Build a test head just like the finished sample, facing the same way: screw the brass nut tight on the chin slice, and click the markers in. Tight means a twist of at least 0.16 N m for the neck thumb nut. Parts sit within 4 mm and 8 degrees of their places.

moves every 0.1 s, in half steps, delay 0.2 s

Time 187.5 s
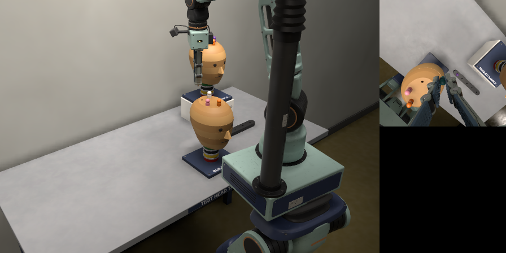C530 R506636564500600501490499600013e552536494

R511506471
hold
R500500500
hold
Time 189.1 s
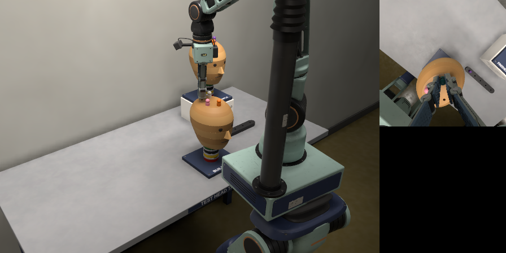C530 R509643551500600500493500600013e560535490

hold
hold
R501506499
R501500499500500500513
hold
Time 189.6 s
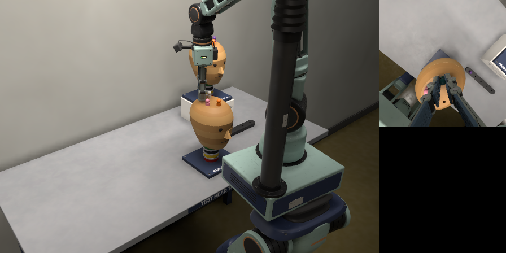C530 R509645551500600500493500600013e559535490

R500500500
hold
hold
hold
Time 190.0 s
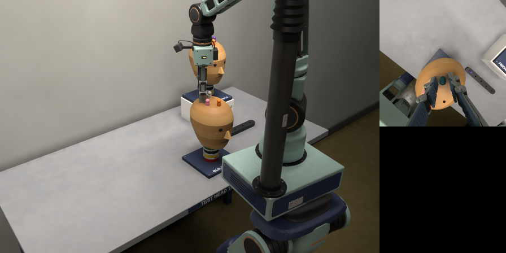C530 R510645551500600500493500600027e559535490

R501472501
R501446507500502500500
R500448533500506500500
R498470561500512500500
R507498591499518499500
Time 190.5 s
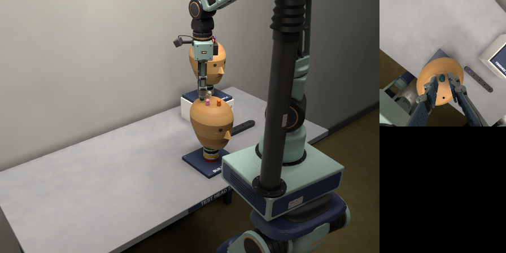C530 R510639552499600500493500600027e562535489

R517522606500520500504e409520545
R528556602500520500500
R534582585503520500506
R539602561503520500500
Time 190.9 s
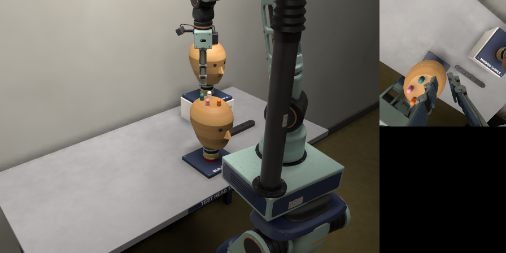C530 R512639573500600499507501600028e543539499

R540614542503520500500
R537620523503518500500
R538624512503518500500
R535624503503516500500e465540556
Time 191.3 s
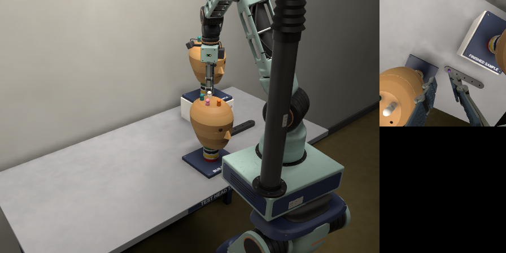C530 R520661585500600499522501598033e532547513

R534620499503516500500e469544558
R527598497503512500500
R520568498503508500500
R510536496
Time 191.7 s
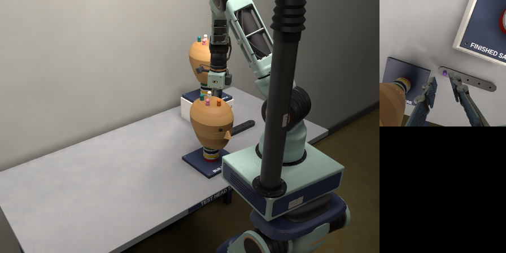C530 R527685586500600499532501595033e526554523

R503512497500502500500
hold
hold
R497518503
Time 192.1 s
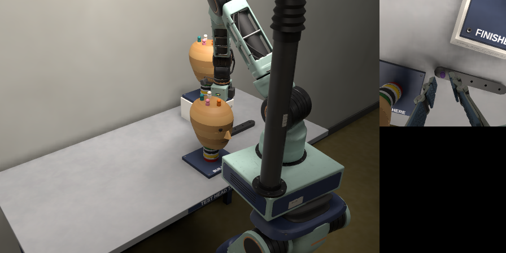C530 R530695585500600500536500593033e525558528

R496538504500500500495
R497546503
R499542501
R500524500
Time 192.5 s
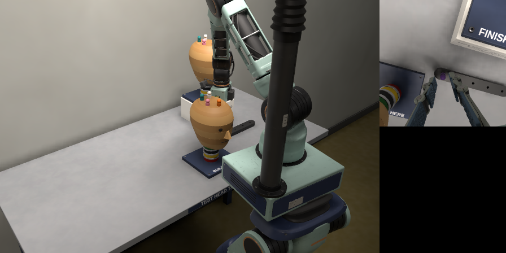C530 R529698586500600500536500593032e524560531

hold
hold
R499500499500500500472
hold
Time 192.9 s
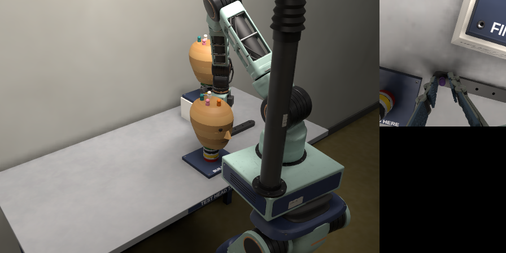C530 R529704586500600500536500593028e524563534

hold
hold
hold
hold
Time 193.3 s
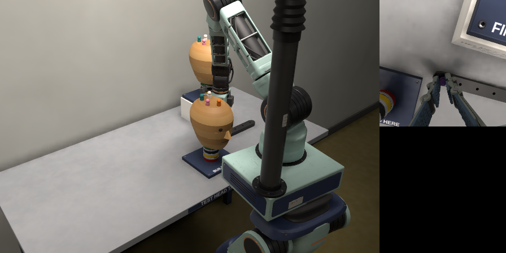C530 R529704586500600500536500593014e524563534

hold
hold
R500472500
R501440499500502500500e505468461
R508410490500508500500e511452441
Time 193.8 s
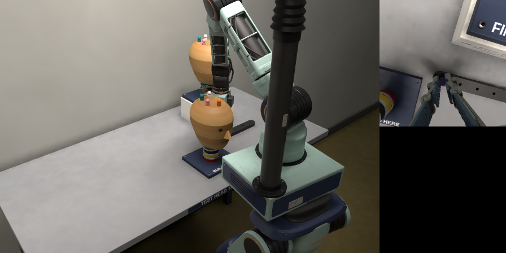C530 R529704586500600500536500593014e524562533

R509396483500514500500e520444430
R513388475499518499500e531442424
R514386471499522499500e539446421
R513390467497524500500e548452422
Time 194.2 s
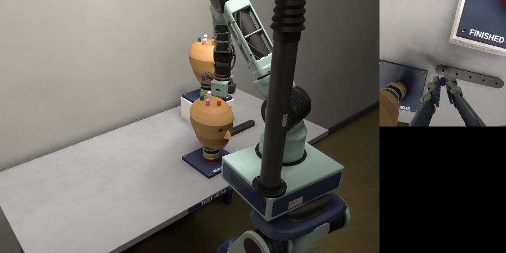C530 R530686584499600501541499591014e527553522

R512390465497524500500e559454422
R510388461499524499500
R506392456497524497500
R497400446496526498500
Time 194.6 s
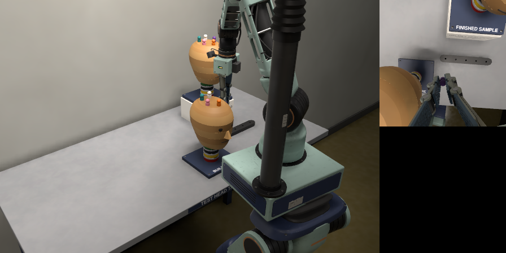C530 R533658576499600501558499582014e544539500

R489414437497528500500
R477438424497530500500
R467464416499530499500
R465488426499524499500
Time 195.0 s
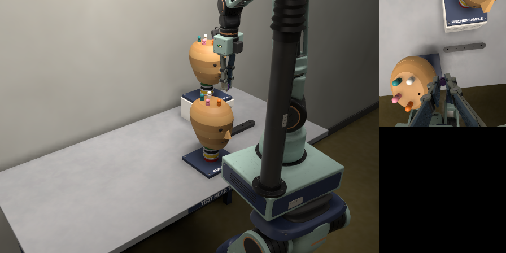C530 R532640566500600501571500571014e564535491

R471502448497516500500
R484504474
R495502491
hold
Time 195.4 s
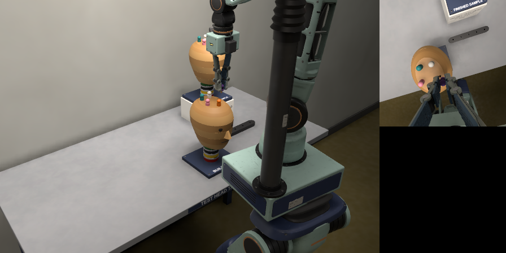C530 R525636550500600500583500556014e580536487

hold
R499518501
R499536501
R497536503
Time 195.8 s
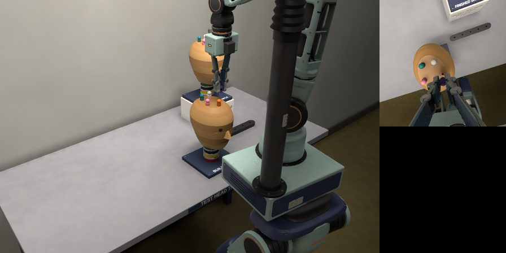C530 R525636549500600500583500556014e580536487

R499522501
R500510500
hold
hold
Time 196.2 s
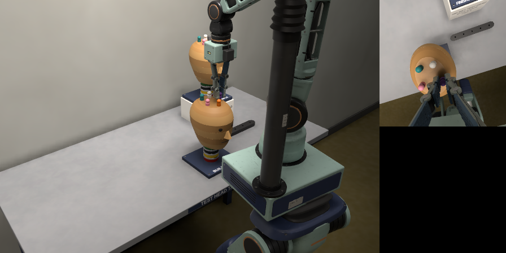C530 R525643550500600500583500556014e575535488

R500514500
R500524500
R499520499500502500500
R500514500
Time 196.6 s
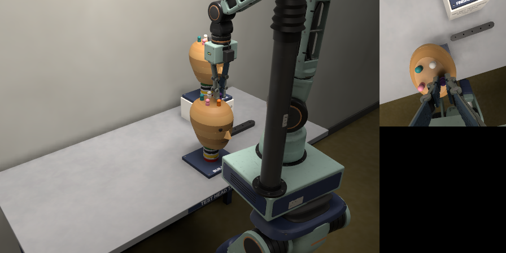C530 R525643550500600500583500556014e574535488

hold
hold
R499504499
R499500499500500500513
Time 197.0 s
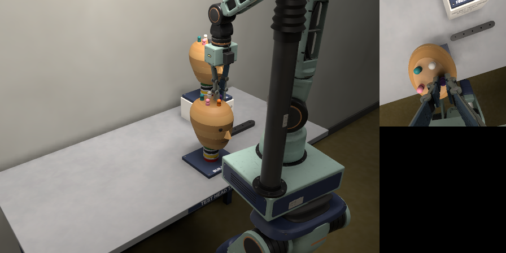C530 R525645550500600500583500556014e573535488

hold
hold
R500498500
hold
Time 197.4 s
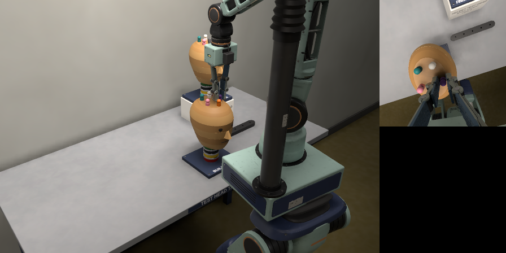C530 R525645550500600500583500556024e574535488

hold
hold
R500472500
R496448496500500500505
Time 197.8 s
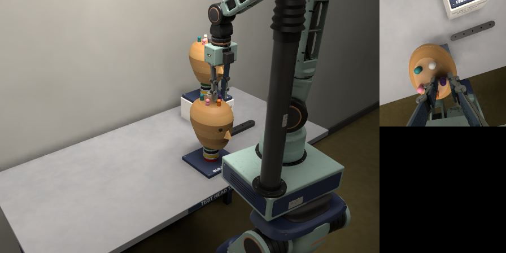C530 R525645550500600500583500556027e574535488

R477450483
R451462469500498500529
R426466454
R412464442499500499540
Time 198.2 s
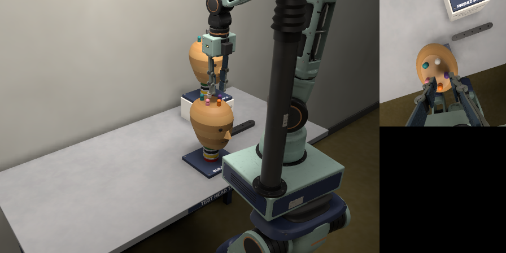C530 R521635547499600500583500556034e579535487

R404462439499502499531
R404464439
R422470449
R445478463
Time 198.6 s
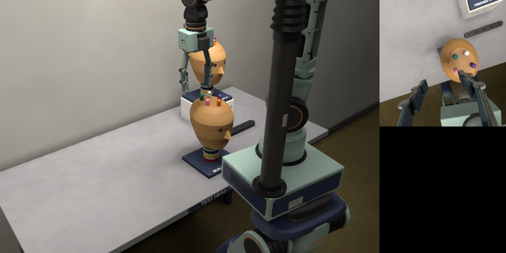C530 R499626533501600501583499556080e571535487

R470490482
hold
hold
hold
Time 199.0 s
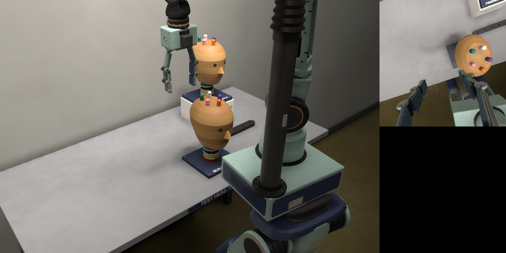C530 R491623528501600500583499556080e567535487

hold
hold
hold
hold
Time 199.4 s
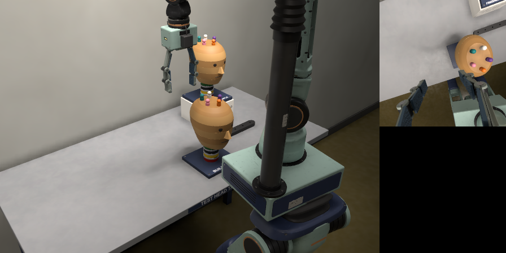C530 R491623528500600500583500556080e567535487

hold
hold
hold
hold
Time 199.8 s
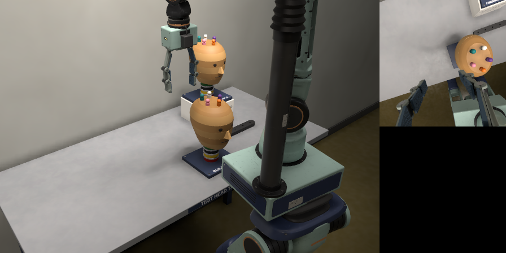C530 R492623528500600500583500556080e567535487

hold
hold
hold
hold
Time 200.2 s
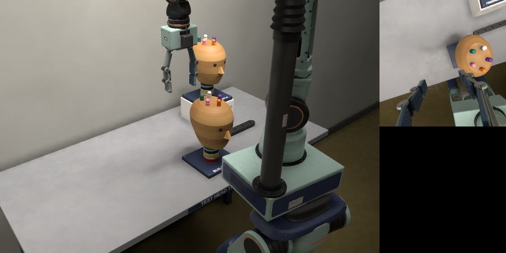C530 R492623528500600500583500556080e567535487

done
